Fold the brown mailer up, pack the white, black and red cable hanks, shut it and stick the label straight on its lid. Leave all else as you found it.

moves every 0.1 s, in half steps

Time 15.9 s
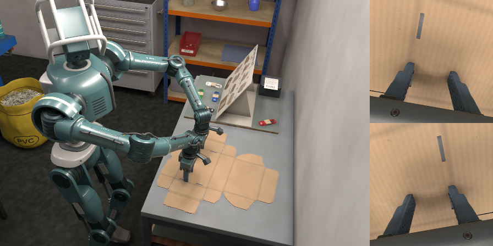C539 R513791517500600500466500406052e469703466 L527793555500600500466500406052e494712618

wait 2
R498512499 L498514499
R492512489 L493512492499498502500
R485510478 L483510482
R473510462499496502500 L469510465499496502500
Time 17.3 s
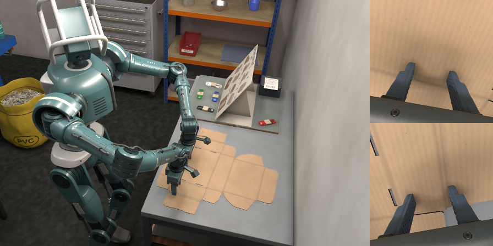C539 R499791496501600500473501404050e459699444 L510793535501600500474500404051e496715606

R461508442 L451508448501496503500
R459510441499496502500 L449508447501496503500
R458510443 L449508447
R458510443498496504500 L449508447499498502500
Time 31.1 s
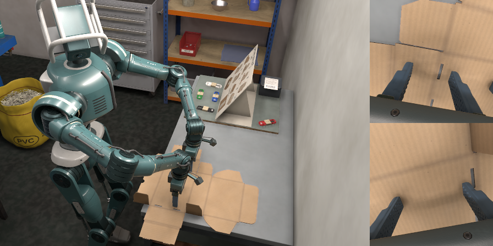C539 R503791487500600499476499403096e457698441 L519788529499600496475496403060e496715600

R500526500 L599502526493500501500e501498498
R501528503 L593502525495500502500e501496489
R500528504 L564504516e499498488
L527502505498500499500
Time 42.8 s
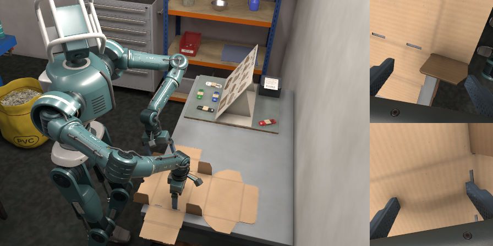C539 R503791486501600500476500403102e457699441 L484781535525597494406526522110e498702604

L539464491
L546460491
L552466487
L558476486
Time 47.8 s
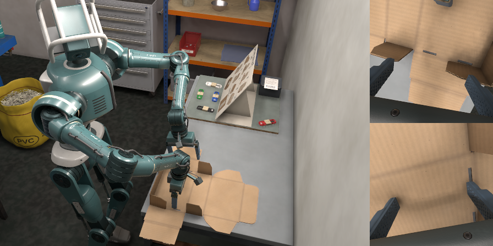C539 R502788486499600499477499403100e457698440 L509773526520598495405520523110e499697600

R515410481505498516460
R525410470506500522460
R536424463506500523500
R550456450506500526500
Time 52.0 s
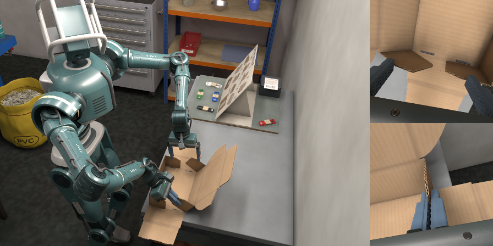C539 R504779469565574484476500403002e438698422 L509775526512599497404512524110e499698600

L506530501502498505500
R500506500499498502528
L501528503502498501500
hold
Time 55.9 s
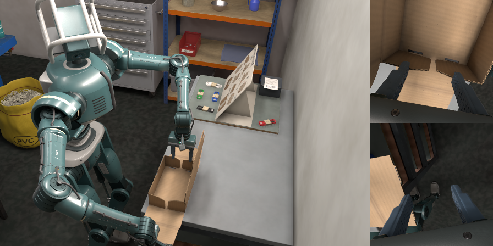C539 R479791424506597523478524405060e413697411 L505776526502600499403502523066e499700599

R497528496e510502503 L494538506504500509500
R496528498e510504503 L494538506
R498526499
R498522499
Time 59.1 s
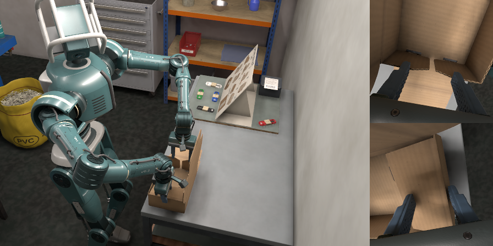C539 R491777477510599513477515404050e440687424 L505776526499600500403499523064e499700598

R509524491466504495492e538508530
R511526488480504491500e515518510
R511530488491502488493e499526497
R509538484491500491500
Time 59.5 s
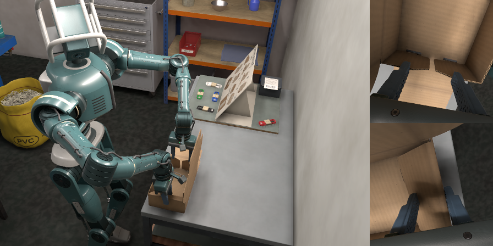C539 R493781475516599496475500403038e444689427 L505776526499600500403499523064e499700598

R506544485488502493503
R503542481485502494500e508530507 Le497518496
R502536480487502495500e498538499
R501524485493502496500
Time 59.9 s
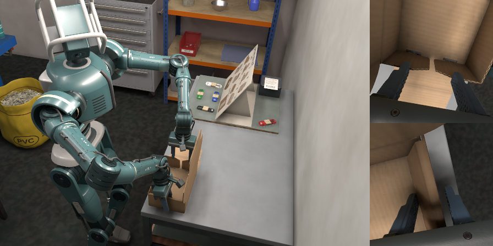C539 R493789473521597487475493404042e446695428 L505776526499600500403499523064e499700599

R499516488496502500465
hold
hold
R498510483
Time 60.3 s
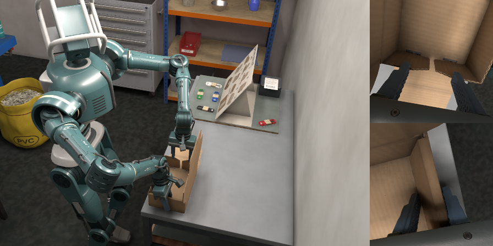C539 R493789474522597487474493404035e445697428 L505776526499600499403499523064e499700599

hold
R498510483494502503500
R497512485494502503500
R497512485496500503500
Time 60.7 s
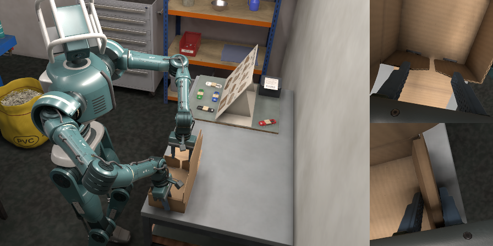C539 R493789473524597490475497403025e443697426 L505776526499600499403499523064e499700599

R499512486497500501500
R501510485492502489500
R506510485486502476500
R510510485482504465500
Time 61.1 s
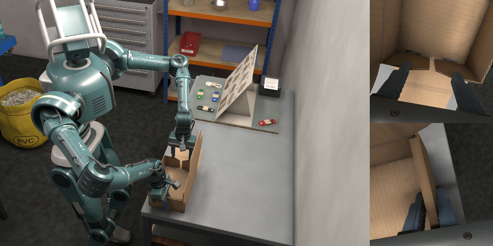C539 R493789473533594492476500403017e440698424 L505776526499600499403499523064e499700599

R512510486482504465500
R514518487484506471500
R513526489487506482500e510526510
R508532493490506490500e517524516
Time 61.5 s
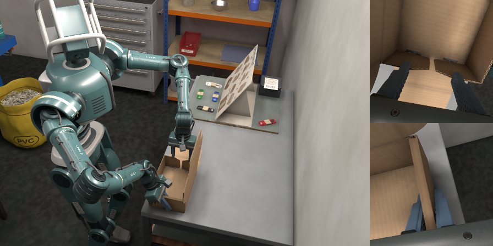C539 R495789472551585487475500403012e438702423 L505776526499600500403499523064e499700598

R506538494
R503540495
R503540495493504501510
hold
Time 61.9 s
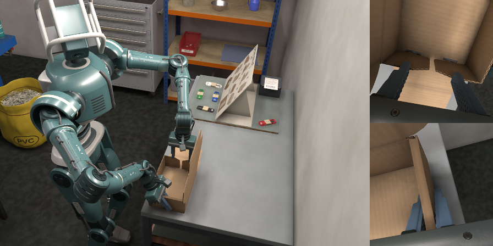C539 R495789471552585486475499403014e438702423 L505776526499600500403499523064e499700598

hold
hold
hold
R506534497494504494491
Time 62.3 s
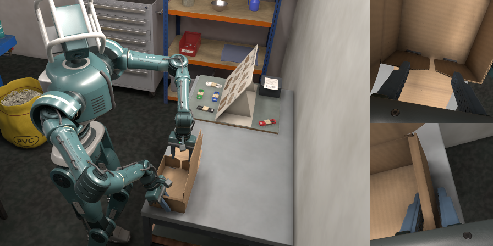C539 R495789471550586486475498403021e439702423 L505776526499600499403499523064e499700598

hold
hold
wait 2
R507540495
R507544495
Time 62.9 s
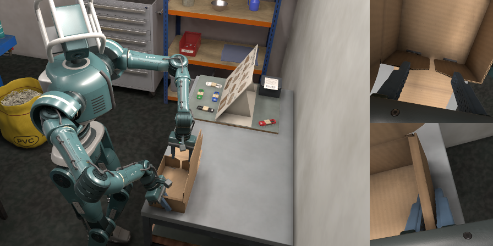C539 R495790471550586486475499403013e439702423 L505776526499600499403499523064e499700598

hold
hold
hold
R506530494491506495487
R506518494492506498500
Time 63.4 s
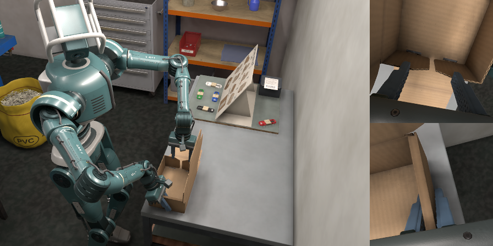C539 R494790472549586486475499403013e439702423 L505776526499600499403499523064e499700598

R505510496494506503500
R503504495494506511500
R502502496496504520500
R501504498498504524500e525478516
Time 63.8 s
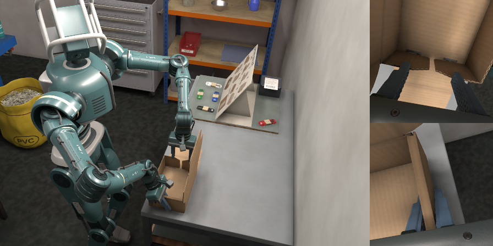C539 R494789472545589488475499403012e439701423 L505776527499600500403499523064e499700599

R502508496497504519500
R504508497494504511500
R506508494491504495500
R510508494489504483500
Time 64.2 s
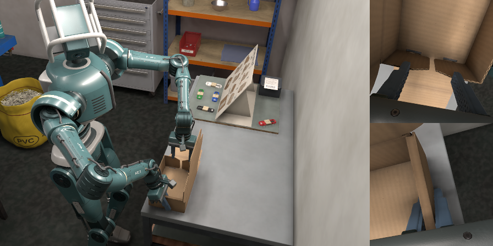C539 R494789471541590488475498403009e440699424 L505776527499600500403499523064e499700599

R512514495489504478500
R509520496490504481500
R506530497491506488500
R504540497
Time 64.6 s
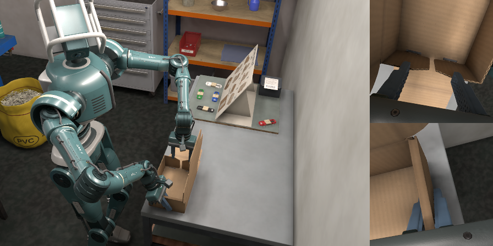C539 R495789471550585487475499403009e438701423 L505776526499600500403499523064e499700598

hold
hold
hold
R501528498 L501512523503486504500
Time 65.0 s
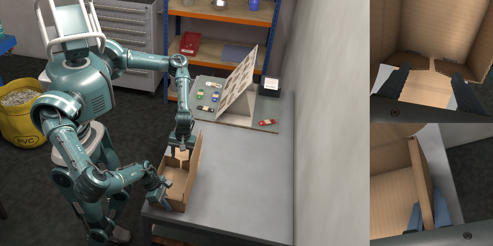C539 R495789471550585486475499403009e438702423 L505776526499600500403499523064e499700598

R501518498 L505490541503470504500
R501506498 L513486557501454503500
R501498498e513500509 L515486560500444500500
R503496499 L515494565502440501500
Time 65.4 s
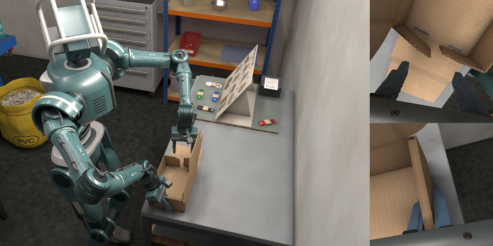C539 R495789471551585486475499403009e438702423 L507774537498600500400498493067e498699609

L517496566502442501500e490488556
R504502497494504499500 L517498566500442500500
L515500565501442498497
L515504565501442498500
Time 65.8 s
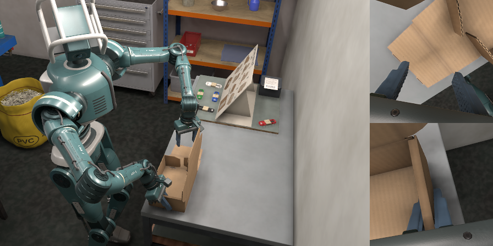C539 R495788471552584485475498403009e438701423 L510773550499600499412499453067e495697622

L516510563502442501497
L517520561502442501500
L517530561500442500500
R502500496498504499500 L515534560501442498500e479506543
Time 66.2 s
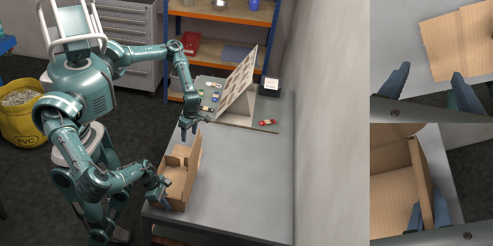C539 R495789471552584485475498403009e438701423 L513775562499600500435499424064e491699632

R503496495502504496500 L515536560501442498496
R503494495505504496500 L513544552500450500500
R501494498508502498500 L511554542500460500500
L507560524500476500500
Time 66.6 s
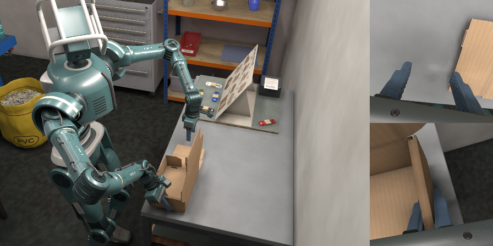C539 R495787471553584487473502404009e436701422 L516785575500600500472499404060e487702639

L503556506
L498536487
L493510476498500499500
L494482474485500503500
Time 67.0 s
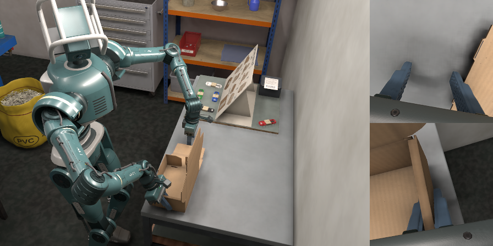C539 R495787471553584487473502404009e436701421 L516793574500600499476499403060e488706636

L494462478471500507500
R500502504497500501500 L492446473463500510500e477484538
R500504504495498502500 L490438460463502510500
R502506505493498501500 L487434443466502509500
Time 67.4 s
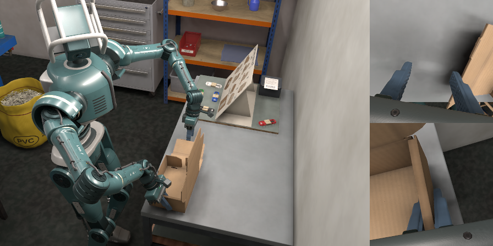C539 R495788471552584485473500404009e437701422 L515783568494597477476476406059e484703643

R501508503493498501500 L482440429471500507503
R501506503495498502500 L478448418479500505500
R498504499 L477458412485500503506
L479472409487500502500e528498456
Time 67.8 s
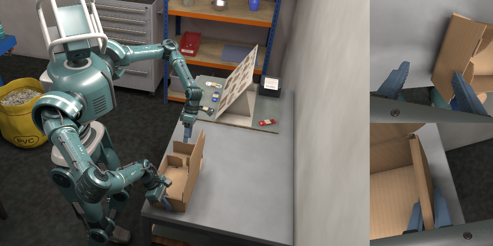C539 R496788471552584484473499404009e438702423 L511772552490592462477460411068e486703640

L478488411489500503503
L481500422486500504500
L483506434481500506507
L486518447478500506500
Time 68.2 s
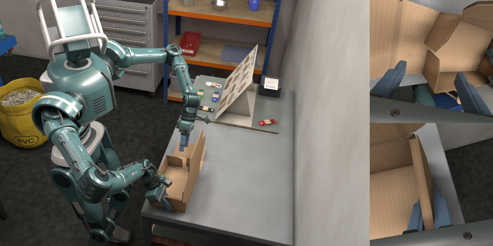C539 R495788471551584484473498404009e439702423 L506771535488587453479451415078e490706631

L488524455482500504497
L490524460496500500500
L492516464512500495486
L492512468526500494500
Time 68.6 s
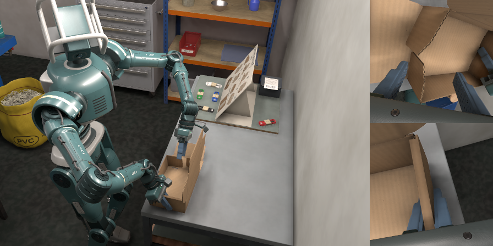C539 R495788471552584484473498404009e439702423 L504775526487585449479448417066e492710625

L495512475534500491491e529468425
L497514485537498486500
L499516493536498483497
L501518498536498481500
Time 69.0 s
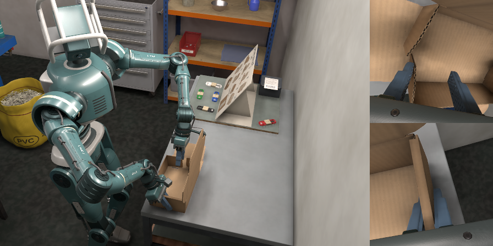C539 R495788471551584484473498404009e439702423 L503778522495596472476472407054e497704610

L504518502534498480496
L507518504531498480500
L509520505527498480493
L510522507515498481500
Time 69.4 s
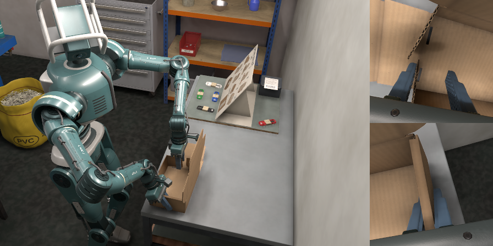C539 R495788471551584484473498404009e439702423 L504781523508599492475494403046e499701597

L511524508504498484494
L509532512502500488500
L508538511507498488504e498510483
L507538513509498487500
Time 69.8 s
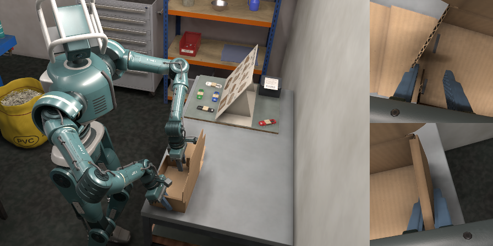C539 R495788471551584484473498404009e439702423 L506787525519598498476502403038e498703595

L506530514509498487460
L503518511
L502510508504498497500
hold
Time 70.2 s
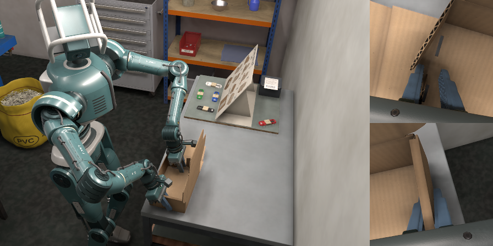C539 R495789471551585484473498404009e439701423 L507791525526597502478508403020e498704592

hold
hold
hold
L499508502504500500500
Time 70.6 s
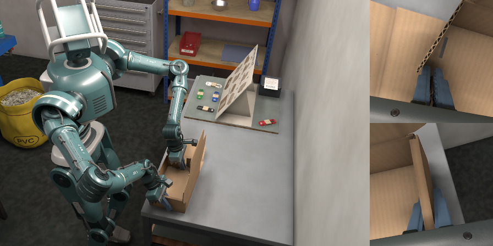C539 R495789471550585484473498404009e439701423 L507791527526597500477506403006e498704594

L499508502504500502500
L499506502501500503500
L499506502500500500500
L502504501499498486500
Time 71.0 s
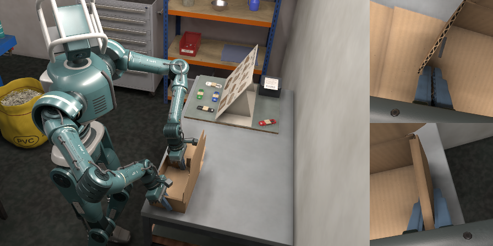C539 R495789471551585484473498404009e439701423 L507791527525597496476502403003e498704597

L506504501498498470500
R501506498 L509506500498498462500
R501510498 L509508500499498461500e498508474
R501516498 L509516500500496466500
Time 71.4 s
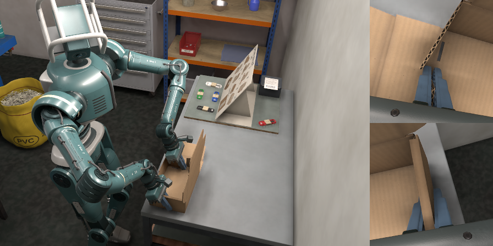C539 R495789471551585484473498404009e439702423 L509791526544589490476500403003e498705597

R501520498 L504524500503496477500
R500528500 L502530501505496487500
R498532499 L499538502
R498534499 L499538502
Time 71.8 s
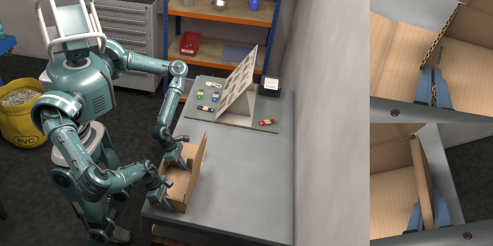C539 R496789471550585485473498404009e439702424 L510791526551585488477500403003e498706596

hold
hold
L499542502
L499546502
hold
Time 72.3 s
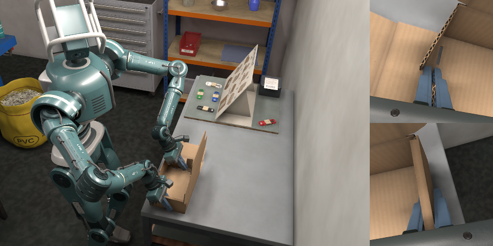C539 R496789471550585485473498404009e439702424 L510791526552585488477500403003e498706596

hold
hold
R498528499 L498526504506496494513
R498522499 L498508504
L496504503
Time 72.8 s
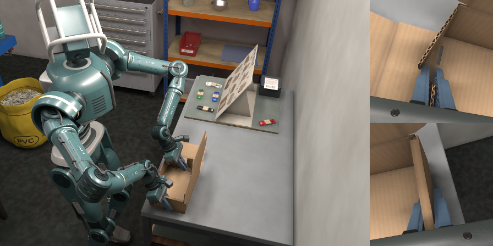C539 R496789471550585485473498404009e439702423 L510791526552585489477502403013e498706596

L496498500505500496505
L482464504502502505500e504468505
L473422508498502512500e508438527
L480394512499502518500
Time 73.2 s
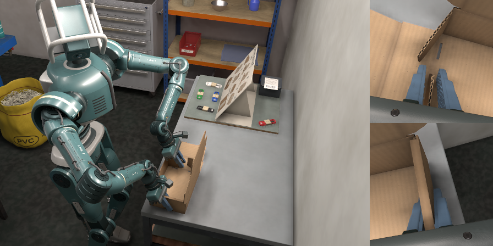C539 R496789471550585485473498404009e439702423 L506783527548587489476501403018e499700598

L494400520503502520500
L520436547504500518500
L538476573502500513500e488474585
Re507514508 L530500557e488484560
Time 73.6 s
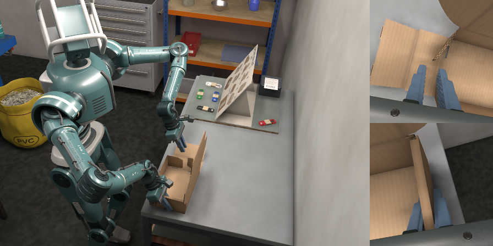C539 R496789471550585485473498404009e439702423 L509769537537592491476500403018e498690611

L513502523501500503500e496494525
hold
hold
hold
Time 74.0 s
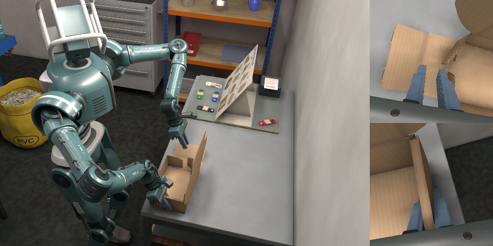C539 R496789471550585485473498404009e439701424 L510769540536593491475500403018e497689614

hold
L501502498
hold
L501500498
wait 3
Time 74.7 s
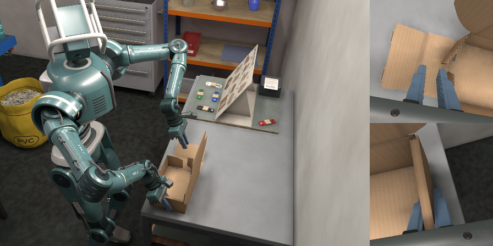C539 R496789471550585485473498404009e439701424 L510769539536593491476500403018e497689614

L530518498502504505500
L556538496503508511500
L556558494503506511500
L534564484501504507500
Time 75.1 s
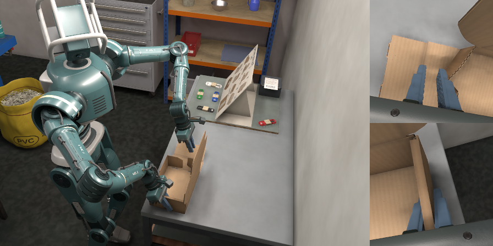C539 R496789471550585485473498404009e439701424 L517774539531595491472500404018e498693613

L508548468e506524460
L493522453
L487504445
L486502449
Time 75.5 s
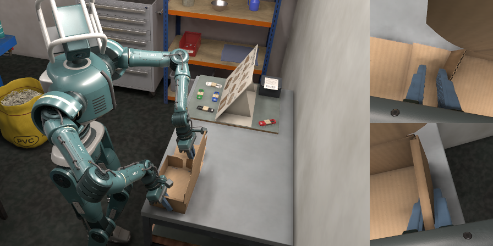C539 R496789471550585485473498404009e439701424 L518781531529595491471500404018e499697604

L492502468
L498500492
L504496530
L509492564499500502506
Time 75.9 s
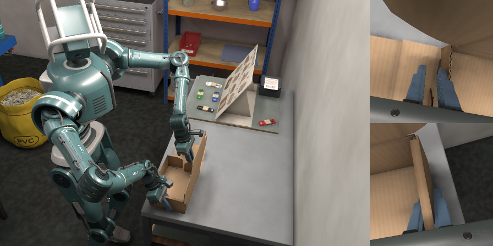C539 R496789471550585485473498404009e439701424 L517781529530595491471500404018e499697602

L511492585498500508500e490484586
L508494591494502515512e483484595
L507496592492504523500e474486602
L509498593489504528510e467496598
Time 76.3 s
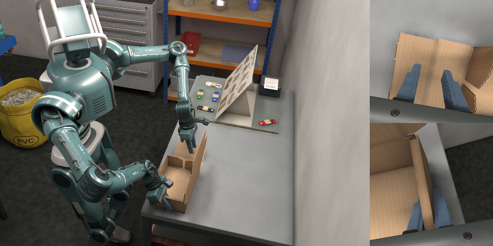C539 R496789471550585485473498404009e439702424 L518779547520597487470494405033e495694622

Re505518507 L510498594488502530500e461500593
L509500593488502530507e461502581
L507510583489504528500
L508524570489504524495
